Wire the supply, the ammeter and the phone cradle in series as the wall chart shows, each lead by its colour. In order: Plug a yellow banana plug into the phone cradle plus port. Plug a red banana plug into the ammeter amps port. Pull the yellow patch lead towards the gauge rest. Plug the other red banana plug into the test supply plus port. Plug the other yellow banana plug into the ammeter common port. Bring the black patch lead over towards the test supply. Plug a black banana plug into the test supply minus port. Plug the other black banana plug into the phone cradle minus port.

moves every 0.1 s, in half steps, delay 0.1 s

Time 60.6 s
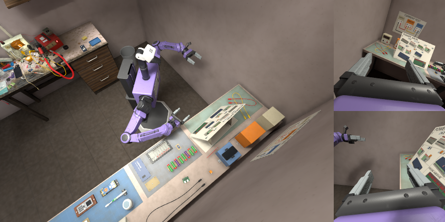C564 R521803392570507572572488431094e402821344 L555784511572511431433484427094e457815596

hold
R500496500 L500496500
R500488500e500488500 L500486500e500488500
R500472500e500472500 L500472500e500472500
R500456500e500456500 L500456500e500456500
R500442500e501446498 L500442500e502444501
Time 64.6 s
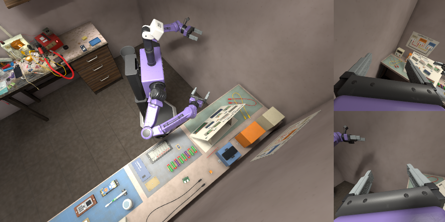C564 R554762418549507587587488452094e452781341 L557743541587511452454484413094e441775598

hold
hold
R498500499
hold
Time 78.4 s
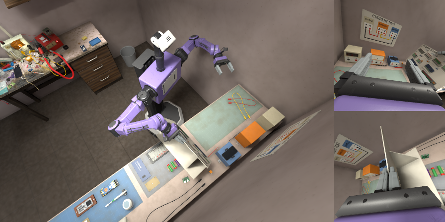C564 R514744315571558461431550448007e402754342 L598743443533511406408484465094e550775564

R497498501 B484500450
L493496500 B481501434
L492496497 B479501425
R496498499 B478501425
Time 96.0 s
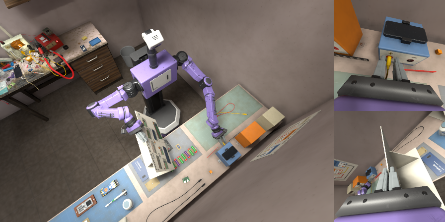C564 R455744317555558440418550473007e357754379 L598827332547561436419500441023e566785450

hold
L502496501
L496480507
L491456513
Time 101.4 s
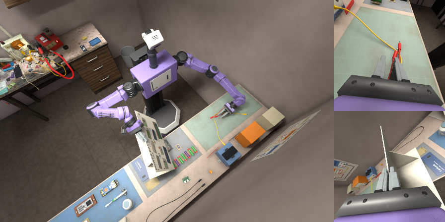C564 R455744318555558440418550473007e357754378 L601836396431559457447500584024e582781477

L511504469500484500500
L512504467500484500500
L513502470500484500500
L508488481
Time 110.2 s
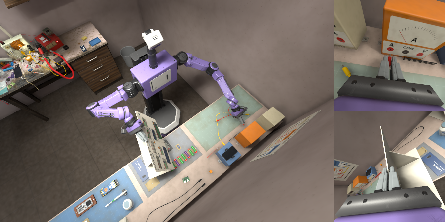C564 R455744318555558440418550473007e357754379 L645827375548559435420500440010e583783486

L515500481
L513500484
L512498486
hold
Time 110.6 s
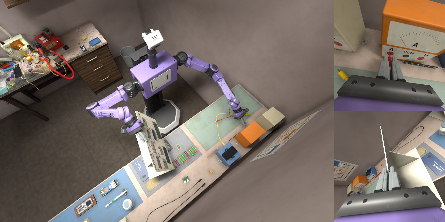C564 R455744317555558440418550473007e357754379 L648827372548559435420500440010e582783481

hold
L502500497
hold
hold
hold
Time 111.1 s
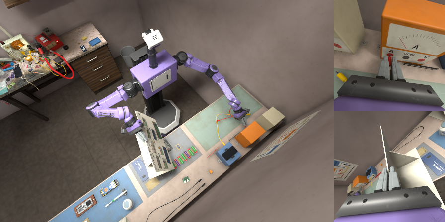C564 R455744318555558440418550473007e357754379 L648827371548559435420500440010e582782480

L507500490
L511500483
L516500479
L515500481
L514500483
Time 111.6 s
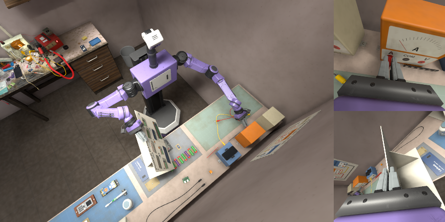C564 R455744318555558440418550473007e357754379 L649827370548559435420500440010e581782477

L510502488
hold
L510504488
L510506488
hold
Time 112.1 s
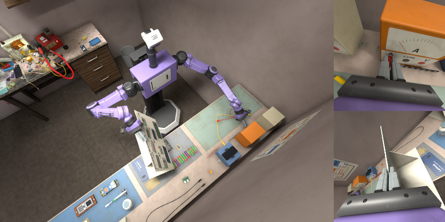C564 R454744318555558440418550473007e357754379 L650827369547560436420500440010e581782475

L508504491
L505502496
L502500501
L498500503
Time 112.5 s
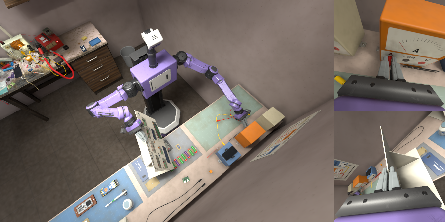C564 R455744318555558440418550473007e357754379 L650827369548560436420500440010e581782475

hold
hold
hold
L498498503
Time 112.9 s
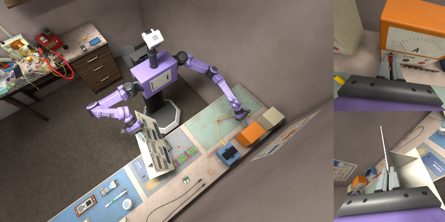C564 R455744317555558440418550473007e357754379 L650827369548559435420500440010e581782477

hold
L498498503
hold
hold
L498498503500500500520
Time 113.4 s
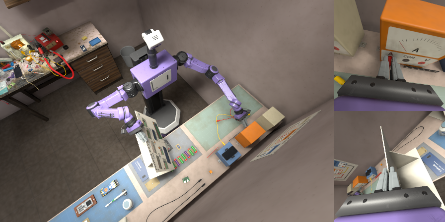C564 R455744317555558440418550473007e357754379 L650827369548559435420500440010e581782477

hold
hold
hold
L498490503
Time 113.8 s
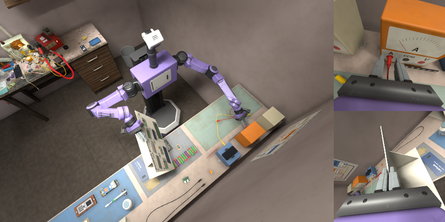C564 R455744318555558440418550473007e357754379 L649827370548559435420500440030e581782478

L494472508
L489444517
L482422527e517478550
L471406536500498500500
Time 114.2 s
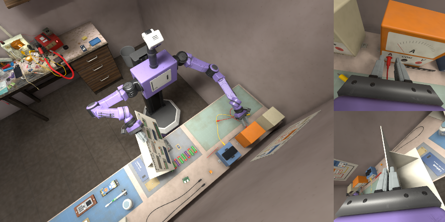C564 R455744317555558440418550473007e357754379 L649824371548559435420500440030e582781480

L459398547502494501500
L444410552502484504500
L430440555504472505500
L419472554504462508500
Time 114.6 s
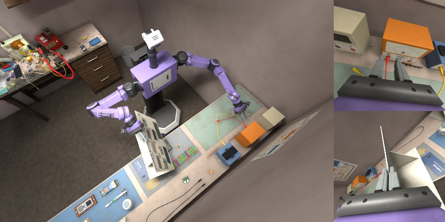C564 R455744318555558440418550473007e357754378 L642807378551559438423500437030e585776490

L415490552504456508500
L416498550504452508500
L415502549504452508500e501496496
L414504551506452509500e501498488
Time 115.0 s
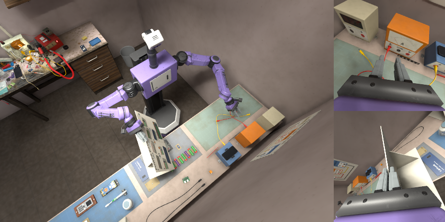C564 R455744317555558440418550473007e357754378 L628805386561563452439499421030e586773496

L412504550506452509500
L411504551506452509500
L411504551506452509500
L418518549506454509500
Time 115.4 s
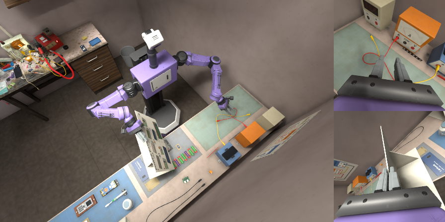C564 R455744318555558440418550473007e357754378 L616805393568566468459499409030e586772494

L434538542504458508500
L459562530503468507500
L486580517502480504500
L506582506
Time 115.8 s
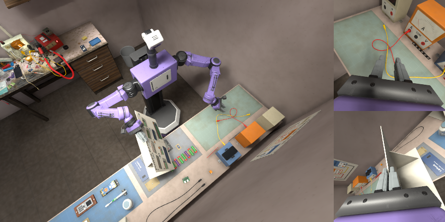C564 R455744318555558440418550473007e357754378 L604811400570570487482499402030e586771490

L513574502502496501500e491536496
L514554500
hold
hold
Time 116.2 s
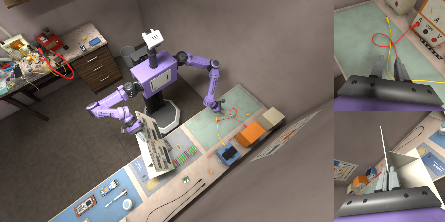C564 R455744318555558440418550473007e357754378 L606823401570571490485500401030e585776488

hold
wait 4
L510512499
L521526497
L535544494
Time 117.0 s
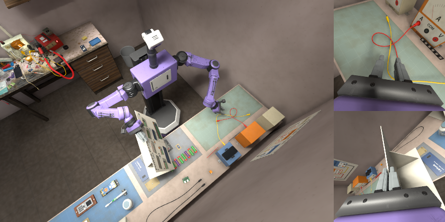C564 R455744318555558440418550473007e357754379 L607824401570571489485500401030e585777489

L539552492
L535552494
L527546496
L518538498
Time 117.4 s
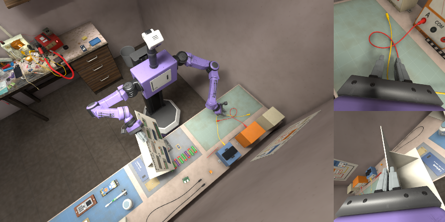C564 R455744317555558440418550473007e357754379 L613832399570571490485500401030e584780488

L513532499
L507520500
hold
hold
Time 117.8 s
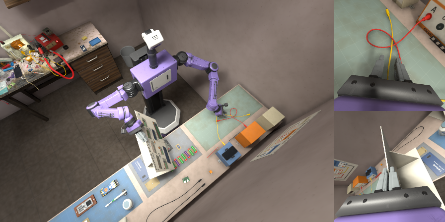C564 R455744318555558440418550473007e357754379 L615837399570571490485500401030e583782487

L500500500
hold
hold
L500500500500500500470
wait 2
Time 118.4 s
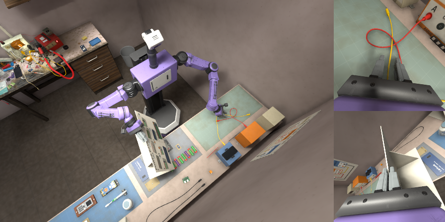C564 R455744318555558440418550473007e357754379 L615837399570571490485500401029e583783487

hold
hold
hold
L477492506
L453484510500498500500
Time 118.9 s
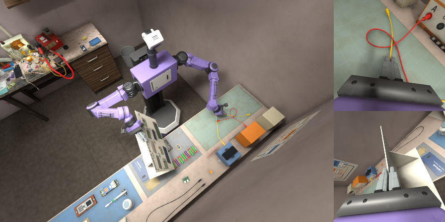C564 R455744318555558440418550473007e357754379 L615837399570571490485500401003e583783487

L425474512
L407470513
L397470506e499494483
L394470501
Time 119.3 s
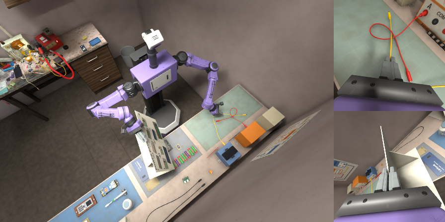C564 R455744318555558440418550473007e357754379 L606834401570571490486500401003e584781487

L393474494
L392474489
L392474486500502500500
L391474483
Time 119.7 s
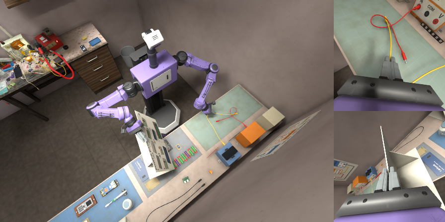C564 R455744318555558440418550473007e357754379 L587829400570571490486500401003e583780482

L392474486
L393476484500502500500
L393478480
L396482472502502501500
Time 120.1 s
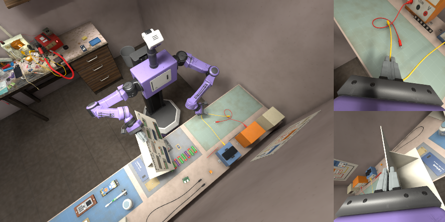C564 R455744318555558440418550473007e357754379 L571826397570570489485500401003e581777471

L398490462502502501500
L402496452
L406504443
L414514438e433518420
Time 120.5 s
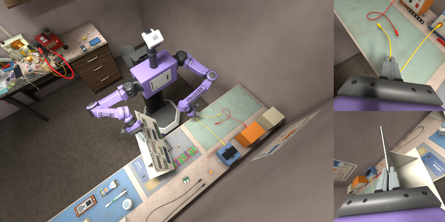C564 R455744317555558440418550473007e357754379 L555824392570571489484500401003e575774457

L429528444e437530436
L447544453
L464554467
L478554478
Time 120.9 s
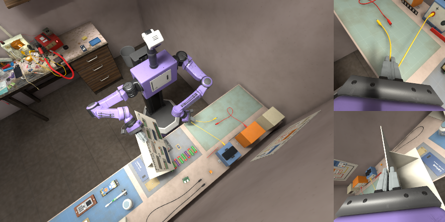C564 R455744317555558440418550473007e357754378 L543828381570570489484501401003e565777445

L487540491
hold
hold
hold
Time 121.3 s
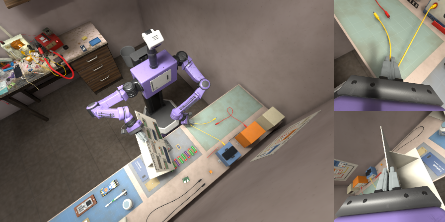C564 R455744317555558440418550473007e357754378 L541834379570570489484500401003e561782444

hold
L495500504500502500527
hold
hold
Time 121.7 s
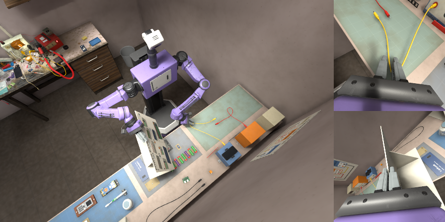C564 R455744317555558440418550473007e357754378 L541835379570570489484500401029e561782444

L502498501
L503496502
L502480501
L502460501
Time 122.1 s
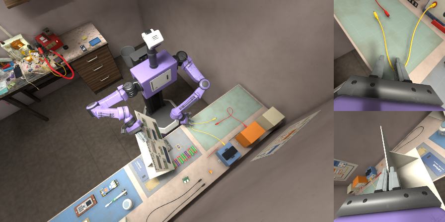C564 R455744317555558440418550473007e357754379 L540834379570570488483500401030e561782444

L509436501500504500500
L521420504500508500500
L543408511499518497500
L564404516499528497500
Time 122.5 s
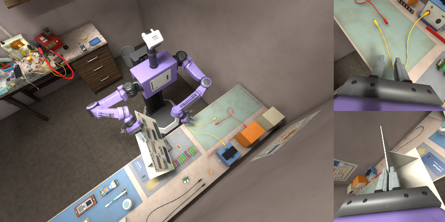C564 R455744317555558440418550473007e357754379 L542825380570570486481500402030e564777444

L579404521499536494500
L584408525498542496500
L585416527498544496500
L584424529498544496500e564504628
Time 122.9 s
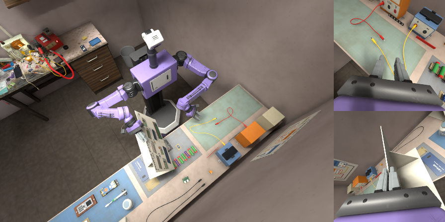C564 R455744317555558440418550473007e357754379 L554809383567569472462500408030e575770455

L583434531498544496500e550512631
L580440531498544496500
L577446532499544497500
L571450530499540497500
